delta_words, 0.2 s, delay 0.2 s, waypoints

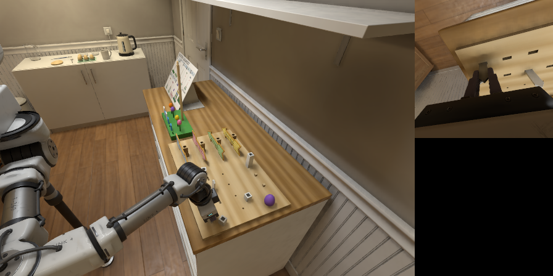R 16 620 365, 25 96 10, -35 0 94, 19. Base. Camera 1498, 0 62 78, 100 -1 0

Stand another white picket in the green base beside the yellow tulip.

R left 10 up 60 away 10 close 19 B500500500
